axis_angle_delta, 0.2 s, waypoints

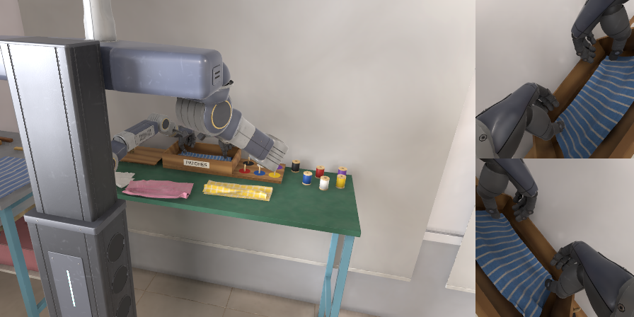R 695 -96 56, 34 0 -94, 88 35 32, 30, tips 15 24 125, 21 69 126, 4 69 125, -12 71 121, -28 71 109. L 693 73 56, 34 0 -94, -89 34 -32, 30, tips 15 -24 124, 21 -69 125, 4 -70 125, -12 -68 121, -28 -71 109. Base. Camera -643 -456 631, 89 20 -40, 24 -97 4

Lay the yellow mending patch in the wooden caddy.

right position: -0.6 -0.1 2.1; rotation: -0.12 0.99 0.00 1.6; gripper: 3.1; thumb: 0.0 0.0 0.0; index: 0.0 0.1 0.0; middle: 0.0 0.0 0.0; ring: 0.0 -0.1 0.0; little: 0.0 0.0 0.0
left position: -0.5 -0.1 2.2; rotation: -0.12 0.99 0.00 1.6; thumb: 0.0 0.0 0.0; index: 0.0 0.0 0.0; middle: 0.0 0.0 0.0; ring: -0.1 -0.3 0.1; little: 0.0 -0.1 0.0
base: 0.0 0.0 0.0
